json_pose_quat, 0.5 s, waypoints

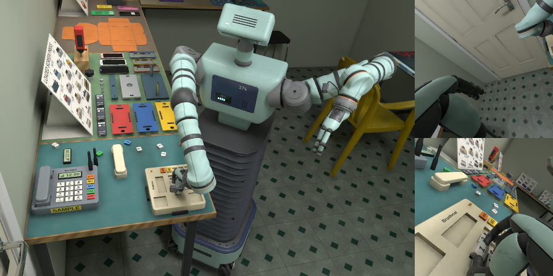R 509 -49 35, 2 -25 -97, -78 -61 15, 10, tips 15 23 91, 15 54 92, 6 38 52. L 378 361 313, 0 0 -100, -98 19 0, 81, tips 13 10 103, 18 -89 104, 3 -90 105. Base. Camera 1299 288 933, -76 -23 -61, -38 92 11
{"right": {"position": [0.509, -0.049, 0.035], "rotation": [0.111, 0.895, -0.427, 0.063], "gripper": 0.010, "thumb": [0.015, 0.023, 0.091], "index": [0.015, 0.054, 0.092], "middle": [0.006, 0.038, 0.052]}, "left": {"position": [0.378, 0.361, 0.313], "rotation": [0.002, -0.635, 0.773, 0.000], "gripper": 0.081, "thumb": [0.013, 0.010, 0.103], "index": [0.018, -0.089, 0.104], "middle": [0.003, -0.090, 0.105]}, "base": [0.000, 0.000, 0.000]}

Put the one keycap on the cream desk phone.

{"right": {"position": [0.509, -0.047, 0.032], "rotation": [0.071, 0.898, -0.434, 0.005], "gripper": 0.000, "thumb": [0.015, 0.032, 0.087], "index": [0.017, 0.043, 0.087]}}
